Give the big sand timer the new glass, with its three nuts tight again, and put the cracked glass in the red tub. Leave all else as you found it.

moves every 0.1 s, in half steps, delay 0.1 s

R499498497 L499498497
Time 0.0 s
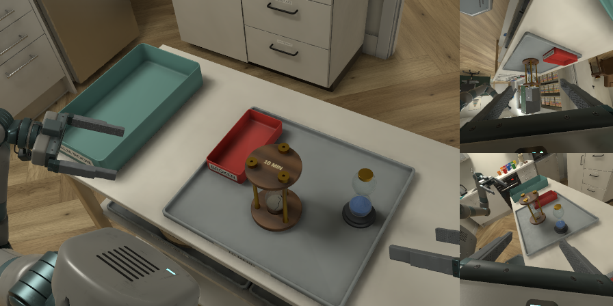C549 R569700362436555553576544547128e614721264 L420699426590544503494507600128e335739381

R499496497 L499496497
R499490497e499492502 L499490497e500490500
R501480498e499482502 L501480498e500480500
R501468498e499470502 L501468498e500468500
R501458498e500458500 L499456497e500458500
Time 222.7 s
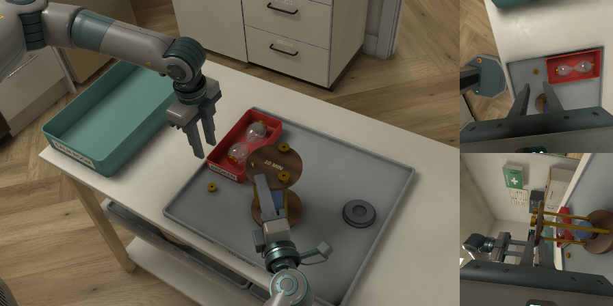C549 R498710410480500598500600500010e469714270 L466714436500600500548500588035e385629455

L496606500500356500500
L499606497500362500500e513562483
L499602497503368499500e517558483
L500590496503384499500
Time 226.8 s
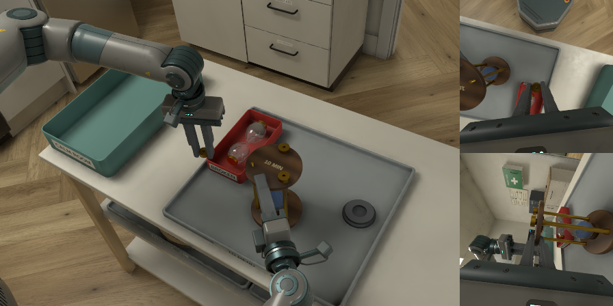C549 R498710410480500598500600500010e469714270 L465715436501600501401500515023e382636454

L569386454500420500500
L597418436500414500500
L613450428500414500500e630498475
L614474426500422500500e630502468
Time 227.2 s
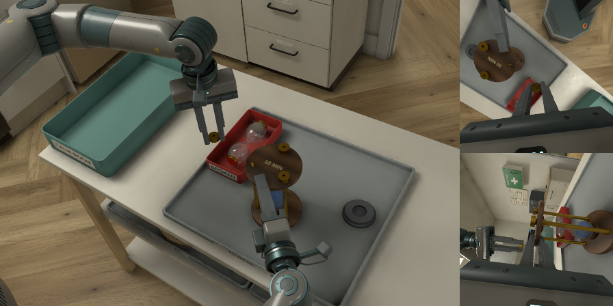C549 R498710410480500598500600500010e469714270 L476697430500600500404500472023e392631454

L607488432500432500500
L583494446501448498500
L558498460501462498500
L533498476
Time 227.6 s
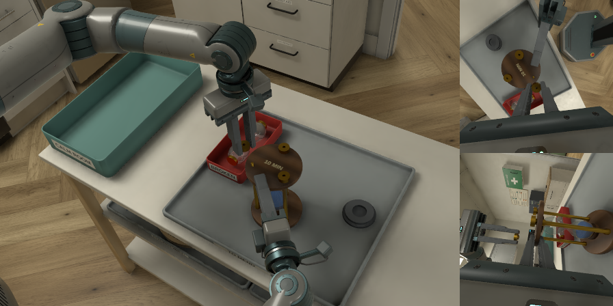C549 R498710410480500598499600500010e469714270 L492696420499600500420500440023e411631448

hold
hold
hold
hold
L499508497
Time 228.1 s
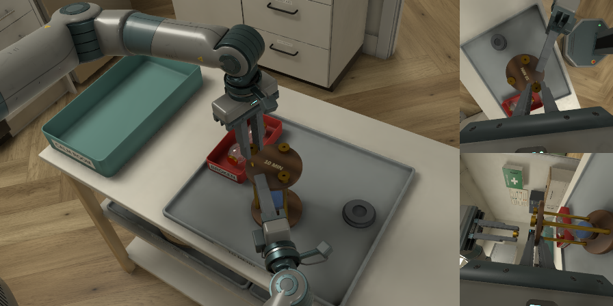C549 R498710410480500598500600500010e469714270 L495696418500600500424500435023e416632447

L496520499
L495536502
L494544504
L495542502
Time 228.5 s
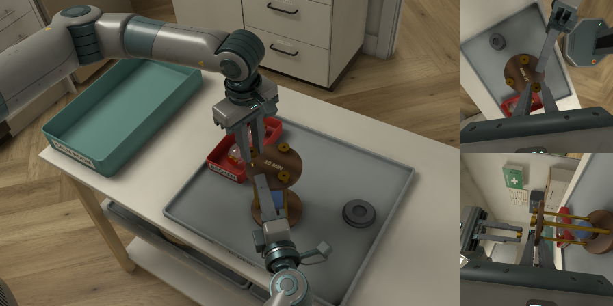C549 R498710410480500598500600500010e469714270 L495699418500600500424500435023e415633447

L497532501
L496522499
L499516497
L499514497
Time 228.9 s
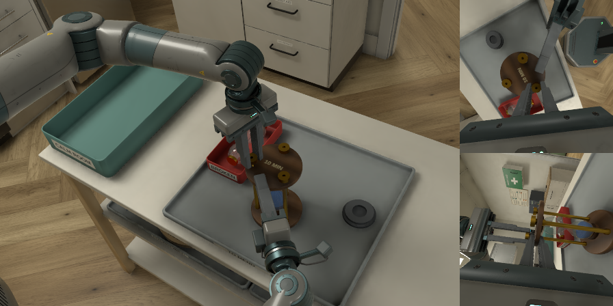C549 R498710410480500598500600500010e469714270 L495705419500600500424500435023e414636446

L499512497
L499508497
hold
hold
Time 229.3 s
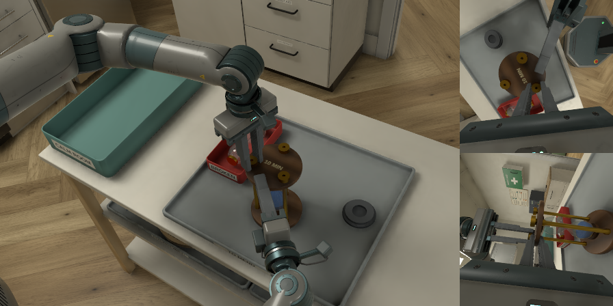C549 R498710410480500598500600500010e469714270 L495707419500600500424500435023e414638446

L499500497500546500500
L499500497500594500500
L499500497500632500500
L499500497500646500500
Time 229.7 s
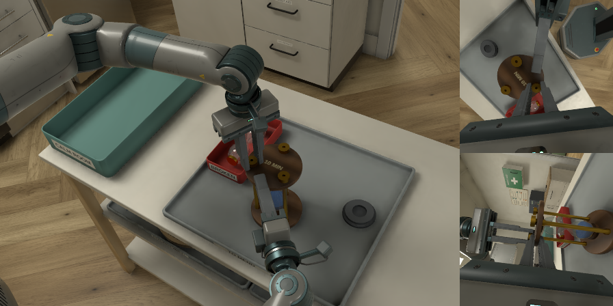C549 R498710410480500598500600500010e469714270 L494707419500600500409500459023e414637446

L499500497500650500500e508480501
L501500498500652500500
L501500498502654501500
L501500498502654501500
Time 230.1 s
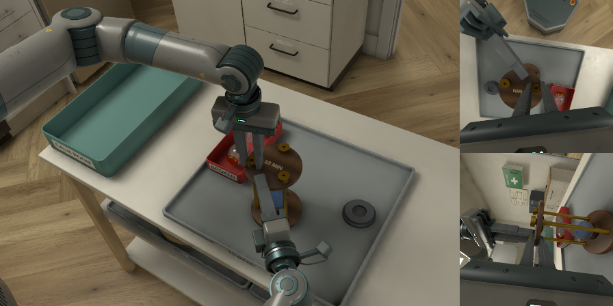C549 R498710410480500598500600500010e469714270 L494707419500600500408500539023e414634447

L501500498502654501500
L501500498500654500500
L501500498500654500500
L501500496500654500500e508480501
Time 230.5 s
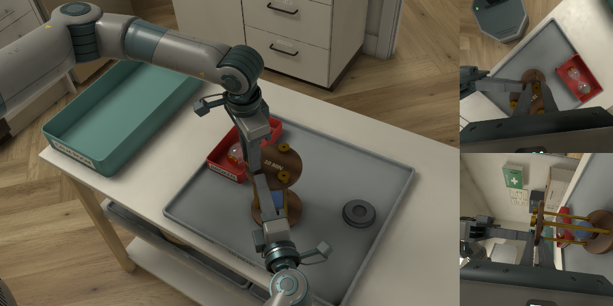C549 R498710410480500598500600500010e469713270 L494707419500600500468500595023e415632447

L501500496500654500500
L501500496500654500500
L501500496500654500500
L501500496500654500500
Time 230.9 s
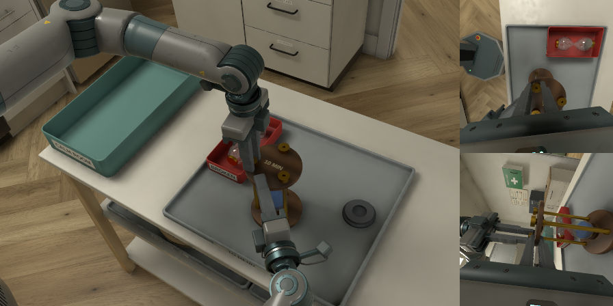C549 R498710410480500598499600500010e469714270 L494707419500600500550500587023e415629447

L501500496501654498500
L501500496501654498500
L501500496501654498500
L500500496500654500500
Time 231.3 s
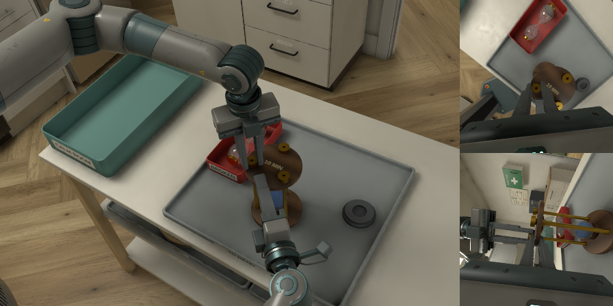C549 R498710410480500598500600500010e469714270 L494707419500600500598500520023e415627448

L500500496500654500500e507488498
L500500496500654500500
L500500496501654498500
L500500496501654498500
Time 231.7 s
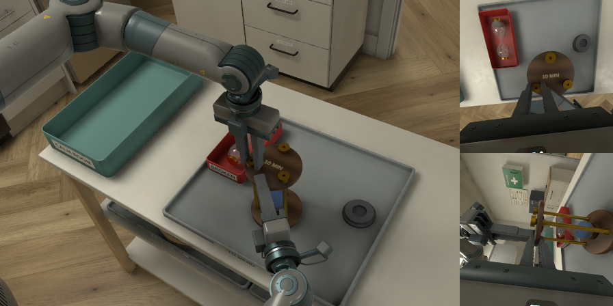C549 R498710410480500598500600500010e469714270 L494707419500600500580500440023e416625448

L500500496500654500500
L500500496500646500500
L500500496500608500500
Le507492498
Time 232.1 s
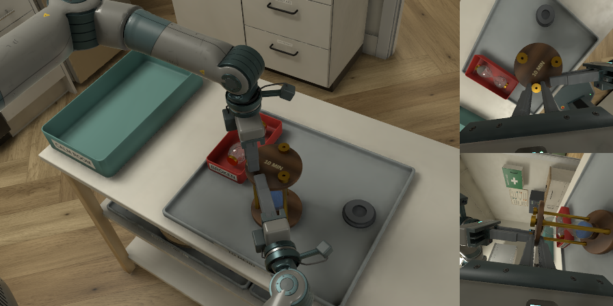C549 R498710410480500598500600500010e469714270 L495707419500600500510500401023e416624448

hold
hold
hold
hold
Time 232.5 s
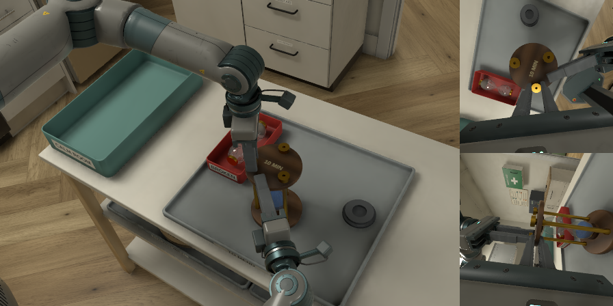C549 R498710410480500598500600500010e469714270 L495707419500600500492500400023e416623448

L499500497500500500512
hold
hold
hold
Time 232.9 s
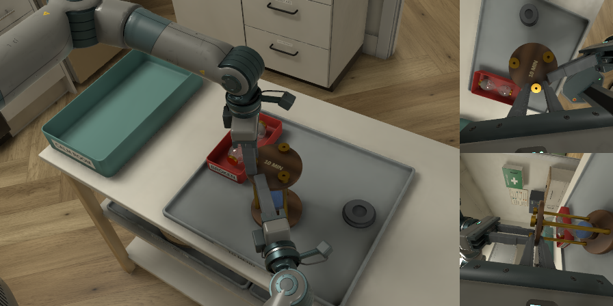C549 R498710410480500598500600500010e469714270 L494708419500600500492500400035e416623448

L501496498500492500500
L499498497500452500500
L500498496500408500500
L500498496500372500500
L499498497500356500500
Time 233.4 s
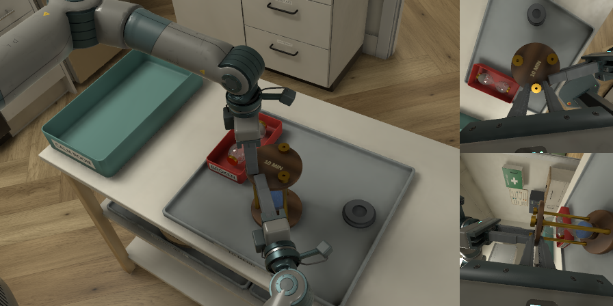C549 R498710410480500598500600500010e469714270 L495708419500600500512500401035e416623448

L499498497500350500500
L499498497500346500500
L499498497500346500500
L499496497500346500500e503508497
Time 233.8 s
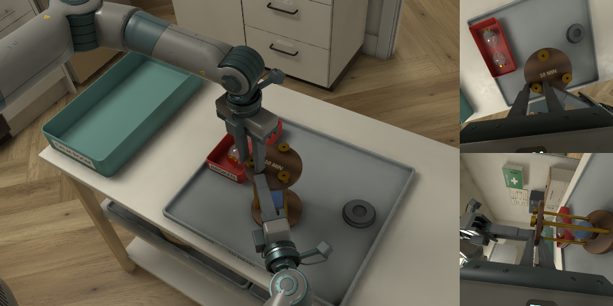C549 R498710410480500598500600500010e469714270 L495708419500600500580500440035e416626448

L499496497500346500500
L499498497500346500500
L499498497500346500500
L501498498500346500500
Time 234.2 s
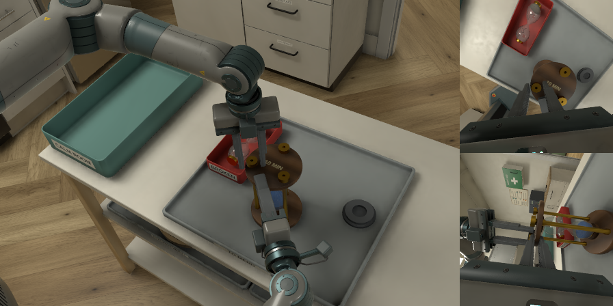C549 R498710410480500598500600500010e469714270 L494708419500600500598500520035e415627448

L501498498500346500500
L500498496500346500500e503512497
L500498496500346500500
L499496497502346501500
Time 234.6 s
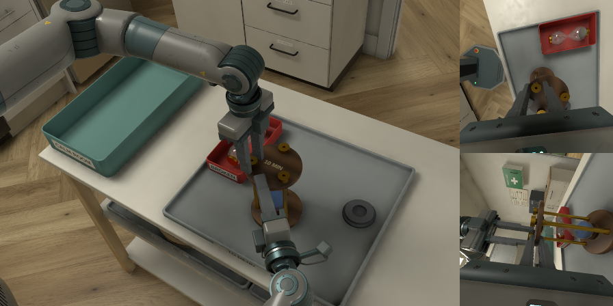C549 R498710410480500598500600500010e469714270 L495708419500600500549500587035e415630447

L499498497502346501500
L499496497500346500500
L499498497500348500500
L499498497500348500500e501514496
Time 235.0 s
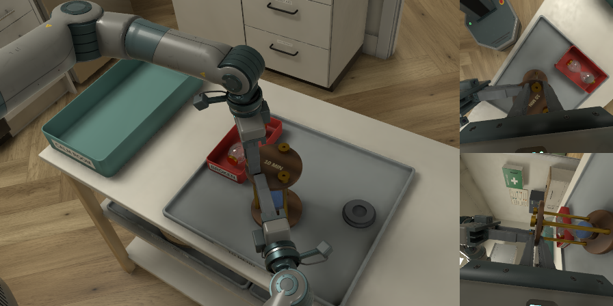C549 R498710410480500598500600500010e469714270 L495707419500600500468500595035e415632447

L499498497500346500500
L499498497500346500500
L499498497502346501500
L499498497502346501500
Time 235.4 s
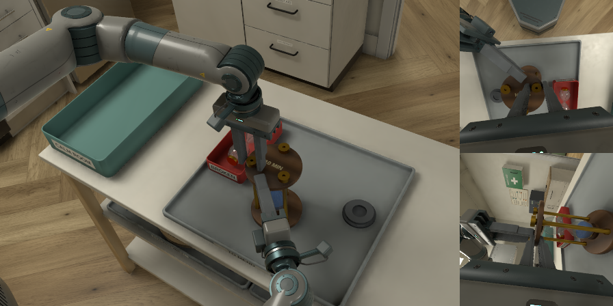C549 R498710410480500598500600500010e469714270 L495707419500600499408500539035e414634447

L500496496500346500500e504516495
L500498496500354500500
L501498498500394500500
L501498498500438500481
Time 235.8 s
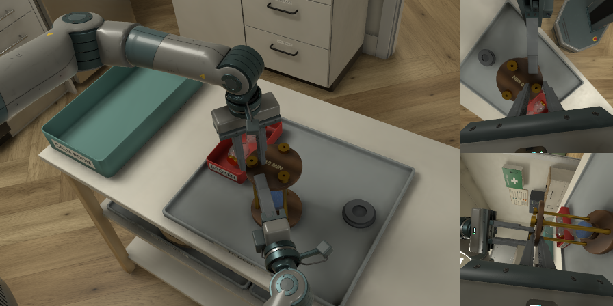C549 R498710410480500598500600500010e469714270 L494707419500600500410500457035e414637446

hold
hold
hold
L499498497500508500500
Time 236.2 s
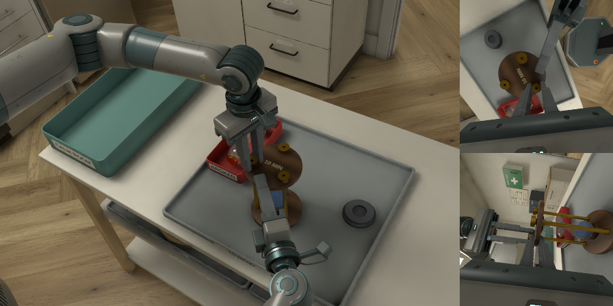C549 R498710410480500598500600500010e469714270 L495707419500600500424500435023e414638446

L499498497500548500500
L499498497502594501500
L499498497502628501500
L499498497500644500500
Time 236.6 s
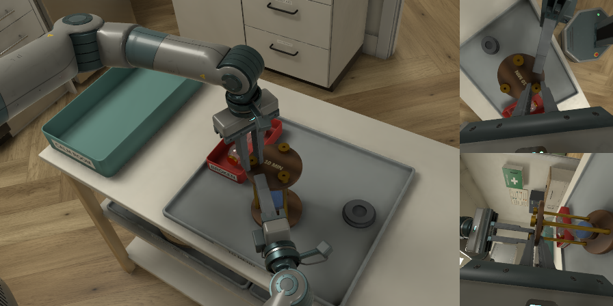C549 R498710410480500598500600500010e469714270 L495707419500600500413500451023e414637446

L499498497500650500500e506480502
L501498498500654500500
L501498498501654498500
L501498498501654498500
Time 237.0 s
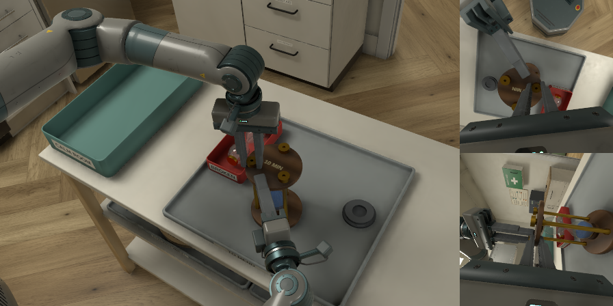C549 R498710410480500598500600500010e469714270 L494707419500600500404500529023e414634447

L501498498501654498500
L501498498500654500500
L501498496500654500500e506484500
L501498496500654500500
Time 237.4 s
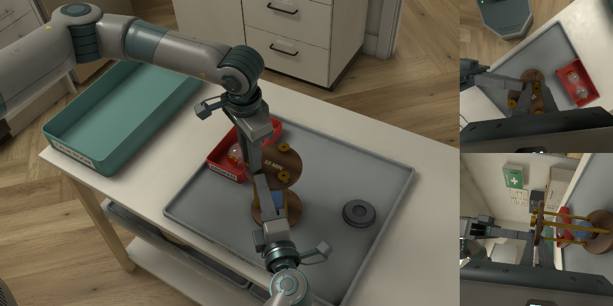C549 R498710410480500598500600500010e469714270 L494707419500600500459500591023e415632447

L501498496501654498500
L501498496500654500500
L501498496500654500500
L501498496500654500500e506484500
